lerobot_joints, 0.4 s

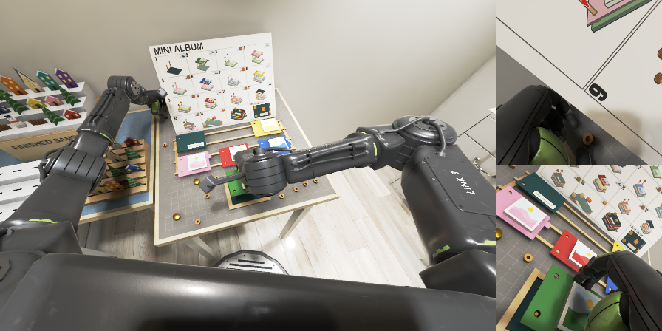R joints 77 16 -95 127 37 -92 91, 353 40 83, 2 -1 -100, 94 33 1, 61, tips 15 9 125, 23 85 126, 6 85 125, -10 43 56, -22 41 51. L joints 54 36 -33 50 47 -57 0, 663 416 19, 0 1 -100, -100 -4 0, 13, tips 17 -27 106, 18 -67 108, 6 -43 74, -10 -40 66, -21 -39 60. Torso joints 391. Base. Head 5 57. Camera 94 8 547, 55 5 -84, 9 -100 0
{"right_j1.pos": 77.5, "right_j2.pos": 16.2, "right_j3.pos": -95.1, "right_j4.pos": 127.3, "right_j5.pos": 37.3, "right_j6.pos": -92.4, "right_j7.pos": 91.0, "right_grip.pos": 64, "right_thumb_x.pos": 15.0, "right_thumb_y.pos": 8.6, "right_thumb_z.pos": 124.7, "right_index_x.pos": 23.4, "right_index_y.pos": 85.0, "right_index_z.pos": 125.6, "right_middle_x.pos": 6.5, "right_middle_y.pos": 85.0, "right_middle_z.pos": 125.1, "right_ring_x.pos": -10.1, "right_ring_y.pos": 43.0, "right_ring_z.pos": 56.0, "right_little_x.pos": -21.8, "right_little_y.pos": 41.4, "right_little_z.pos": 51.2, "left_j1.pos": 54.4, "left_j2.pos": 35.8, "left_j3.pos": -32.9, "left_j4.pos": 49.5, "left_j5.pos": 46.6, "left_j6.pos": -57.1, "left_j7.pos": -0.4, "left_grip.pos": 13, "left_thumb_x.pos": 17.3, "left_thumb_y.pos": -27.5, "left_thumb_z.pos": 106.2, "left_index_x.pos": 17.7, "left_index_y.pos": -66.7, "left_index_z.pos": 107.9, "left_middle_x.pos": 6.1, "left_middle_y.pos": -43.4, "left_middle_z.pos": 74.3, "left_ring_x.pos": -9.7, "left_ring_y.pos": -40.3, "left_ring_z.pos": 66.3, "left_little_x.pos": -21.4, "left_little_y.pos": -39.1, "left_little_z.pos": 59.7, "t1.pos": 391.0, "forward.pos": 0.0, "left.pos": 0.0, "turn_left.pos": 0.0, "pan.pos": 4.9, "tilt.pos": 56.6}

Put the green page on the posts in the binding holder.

{"right_j1.pos": 77.1, "right_j2.pos": 16.3, "right_j3.pos": -95.5, "right_j4.pos": 127.1, "right_j5.pos": 36.7, "right_j6.pos": -92.0, "right_j7.pos": 91.1, "right_grip.pos": 48, "right_thumb_x.pos": 15.8, "right_thumb_y.pos": 21.4, "right_thumb_z.pos": 124.3, "right_index_x.pos": 23.4, "right_index_y.pos": 79.3, "right_index_z.pos": 125.5, "right_middle_x.pos": 6.2, "right_middle_y.pos": 79.9, "right_middle_z.pos": 125.0, "right_ring_x.pos": -10.4, "right_ring_y.pos": 42.4, "right_ring_z.pos": 56.2, "right_little_x.pos": -21.1, "right_little_y.pos": 40.6, "right_little_z.pos": 52.0, "left_j1.pos": 54.4, "left_j2.pos": 35.8, "left_j3.pos": -32.9, "left_j4.pos": 49.5, "left_j5.pos": 46.6, "left_j6.pos": -57.1, "left_j7.pos": -0.4, "left_grip.pos": 13, "left_thumb_x.pos": 17.1, "left_thumb_y.pos": -27.7, "left_thumb_z.pos": 106.4, "left_index_x.pos": 17.7, "left_index_y.pos": -66.8, "left_index_z.pos": 107.9, "left_middle_x.pos": 6.1, "left_middle_y.pos": -43.4, "left_middle_z.pos": 74.0, "left_ring_x.pos": -9.8, "left_ring_y.pos": -40.4, "left_ring_z.pos": 65.5, "left_little_x.pos": -20.9, "left_little_y.pos": -38.9, "left_little_z.pos": 59.3, "t1.pos": 391.0, "forward.pos": -0.1, "left.pos": 0.0, "turn_left.pos": 0.0, "pan.pos": 4.9, "tilt.pos": 56.6}
